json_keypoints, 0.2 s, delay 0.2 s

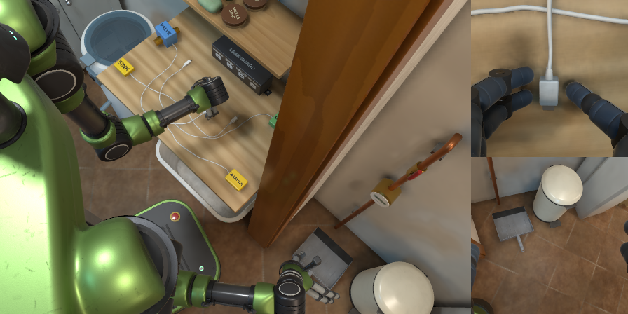R 438 -381 142, 59 -26 -76, 0 -95 32, 126, tips 0 -75 146, 12 74 147, -12 74 147. L 438 306 20, 0 0 -100, -7 100 0, 29, tips 0 24 145, 12 -22 146, -12 -22 146. Base. Camera 180 -324 1271, 19 31 -93, 87 -49 2
{"right": {"points": [367.3, -349.9, 233.6, 438.4, -311.6, 118.7, 438.0, -450.2, 165.0], "thumb": [0.0, -74.9, 145.6], "index": [11.5, 73.6, 146.7], "middle": [-11.5, 73.6, 146.7]}, "left": {"points": [437.9, 305.7, 139.7, 436.1, 330.0, 19.6, 439.3, 281.1, 19.7], "thumb": [0.0, 23.7, 145.3], "index": [11.5, -22.3, 146.4], "middle": [-11.5, -22.4, 146.2]}, "base": [0.0, 0.0, 0.000]}

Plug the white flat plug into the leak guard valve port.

{"right": {"points": [367.2, -350.0, 233.4, 438.4, -311.7, 118.5, 437.9, -450.2, 164.9]}, "left": {"points": [437.1, 304.9, 135.7, 436.2, 327.3, 15.7, 439.1, 283.1, 15.6], "thumb": [0.0, 19.7, 145.2], "index": [11.5, -18.3, 146.3], "middle": [-11.5, -19.4, 146.2]}, "base": [0.2, -0.1, 0.000]}
